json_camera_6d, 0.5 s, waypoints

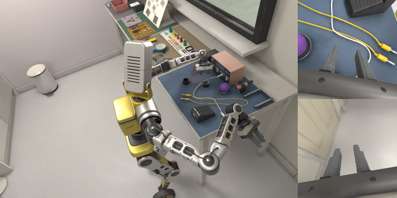R 545 212 998, 65 76 4, -69 61 -38, 27. L 402 -116 1463, 12 98 15, -98 9 16, 34. Base. Camera 1153, -18 -66 -73
{"right": {"position": [0.545, 0.212, 0.998], "rotation": [0.316, -0.222, -0.922, -0.695, 0.607, -0.385], "gripper": 0.027}, "left": {"position": [0.402, -0.116, 1.463], "rotation": [-0.138, 0.169, -0.976, -0.984, 0.093, 0.155], "gripper": 0.034}, "base": [0.000, 0.000, 0.000]}

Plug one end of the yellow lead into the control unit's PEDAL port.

{"right": {"position": [0.545, 0.212, 0.998], "rotation": [0.317, -0.222, -0.922, -0.695, 0.607, -0.385], "gripper": 0.026}, "left": {"position": [0.364, -0.091, 1.453], "rotation": [-0.561, 0.161, -0.812, -0.806, -0.330, 0.491], "gripper": 0.034}, "base": [0.000, 0.000, 0.000]}
